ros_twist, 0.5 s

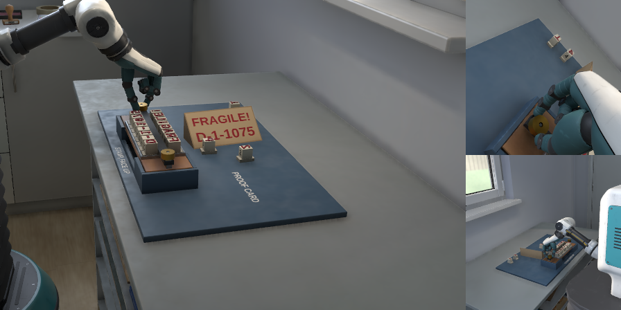R 525 -265 85, 0 1 -100, 92 39 0, 7, tips 6 31 124, 22 63 125, 7 44 69, -10 42 62, -22 41 56. Base. Camera 473 -1571 548, 18 89 -41, 98 -18 5

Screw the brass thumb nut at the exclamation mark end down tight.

twist: {linear: {x: 0.000, y: 0.000, z: 0.000}, angular: {x: 0.00, y: 0.00, z: 0.00}}
gripper: {position: 0.012}
thumb: {thumb_x: 0.000, thumb_y: -0.027, thumb_z: 0.004}
index: {index_x: -0.009, index_y: 0.028, index_z: 0.005}
middle: {middle_x: 0.000, middle_y: 0.000, middle_z: 0.000}
ring: {ring_x: 0.000, ring_y: 0.000, ring_z: 0.000}
little: {little_x: 0.000, little_y: 0.000, little_z: 0.000}
cmd_vel: {linear: {x: 0.000, y: 0.000}, angular: {z: 0.000}}
